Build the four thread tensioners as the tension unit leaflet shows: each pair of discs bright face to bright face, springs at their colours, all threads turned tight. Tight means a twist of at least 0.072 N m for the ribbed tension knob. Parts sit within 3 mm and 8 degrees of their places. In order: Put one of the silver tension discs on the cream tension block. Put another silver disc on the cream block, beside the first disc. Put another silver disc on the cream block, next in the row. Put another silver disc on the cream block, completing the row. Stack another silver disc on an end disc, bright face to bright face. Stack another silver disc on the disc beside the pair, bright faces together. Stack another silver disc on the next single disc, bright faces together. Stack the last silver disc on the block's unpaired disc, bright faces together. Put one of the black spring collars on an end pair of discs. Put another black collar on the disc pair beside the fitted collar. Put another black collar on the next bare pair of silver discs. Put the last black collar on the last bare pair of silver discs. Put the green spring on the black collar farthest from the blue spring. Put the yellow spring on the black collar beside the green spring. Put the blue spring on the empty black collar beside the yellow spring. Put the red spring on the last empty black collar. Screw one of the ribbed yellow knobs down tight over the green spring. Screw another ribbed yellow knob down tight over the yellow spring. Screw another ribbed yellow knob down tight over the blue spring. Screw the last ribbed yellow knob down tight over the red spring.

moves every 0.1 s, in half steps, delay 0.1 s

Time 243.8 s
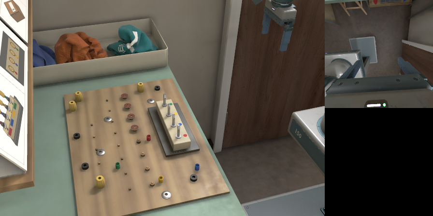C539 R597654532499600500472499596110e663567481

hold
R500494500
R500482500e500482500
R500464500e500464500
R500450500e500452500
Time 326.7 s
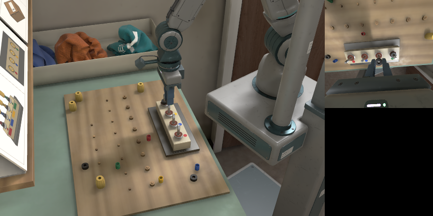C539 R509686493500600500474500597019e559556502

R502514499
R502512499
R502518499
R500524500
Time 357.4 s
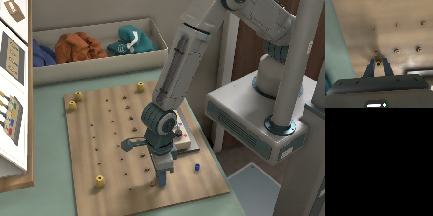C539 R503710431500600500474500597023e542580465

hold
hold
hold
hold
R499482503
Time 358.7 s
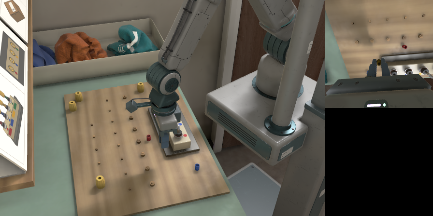C539 R505692454499600500474500597012e550565481

R511466608
R511468608
R511468603499500498500
R511474596
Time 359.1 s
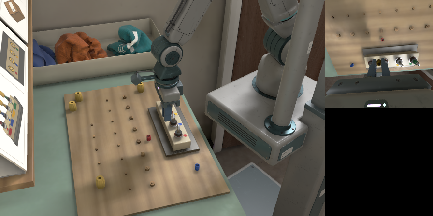C539 R508686476499600500474500597012e557558494

R510482584
R508494562
R504504543
R501512523
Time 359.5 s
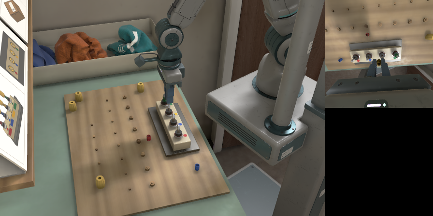C539 R509683492500600499474501597012e562555503

R501514512
R501512504
R501508502
hold
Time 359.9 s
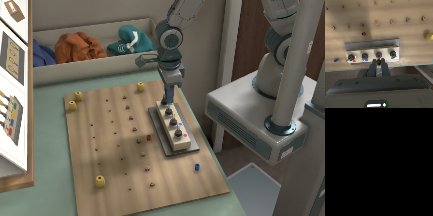C539 R510686493500600500474500597012e560556504

hold
hold
R499506498
R499510498
R499514498
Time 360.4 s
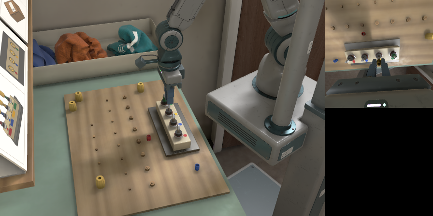C539 R509687493500600500474500597012e559556503

R500512500
R500518500
R500524500
R500528500
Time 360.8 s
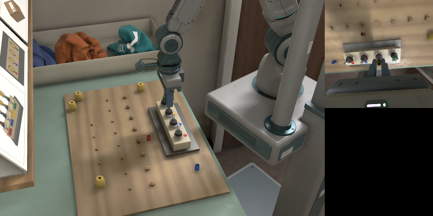C539 R509690493500600500474500597012e557557503

R501526502
R501524502
R500524500
hold
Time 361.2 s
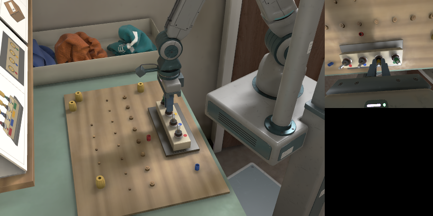C539 R509695493501600500474501597012e552560502

hold
R500500500
hold
hold
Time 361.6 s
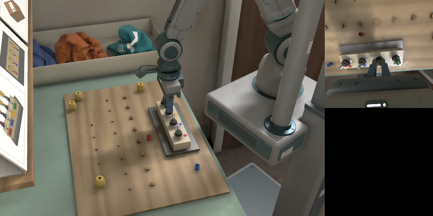C539 R509695493500600500474500597012e552560502

R500498500500500500510
R500500500500500500509
hold
hold
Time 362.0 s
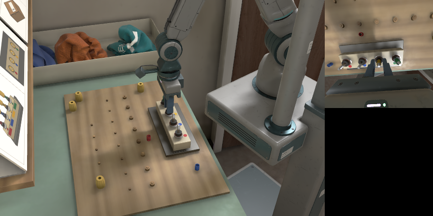C539 R509695493500600500474500597021e552560502

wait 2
R500480500
R500458500500500500503
R501430497
R504414492
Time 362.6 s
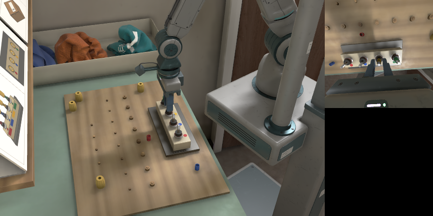C539 R509689493500600500474500597024e558556503

R511420473
R520444453
R529484431
R535514415e505502463
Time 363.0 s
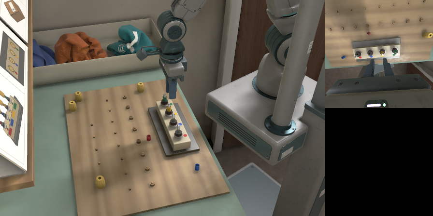C539 R512675486500600500474500597024e569552502

R539532407
R539536402
R540538404
R541540403500498500500
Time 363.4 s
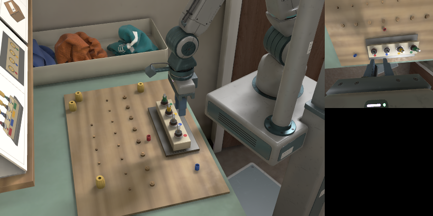C539 R520681468500600500474500597024e566554493

R541542406
R539546410501500502500
R530558425
R523566444500500500500
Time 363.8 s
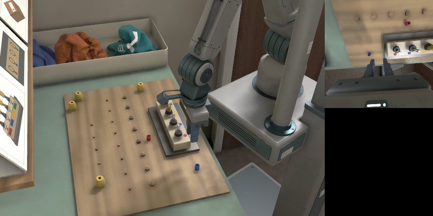C539 R528690449500600500474499597024e562560480

R513560470
R506544487
R501526497
R500516500
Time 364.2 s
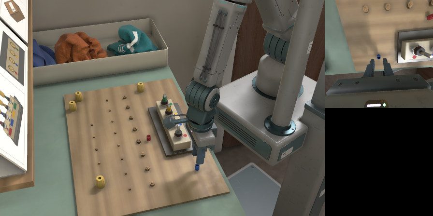C539 R530702443500600501474500597024e557565472

hold
R501502502
hold
hold
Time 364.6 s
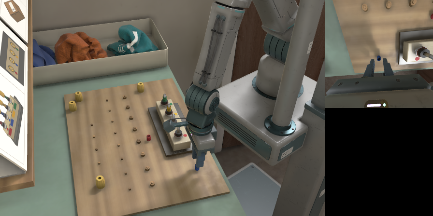C539 R530703443500600500474500597024e556566472

hold
R500512500
R500524500
R500530500
R500526500
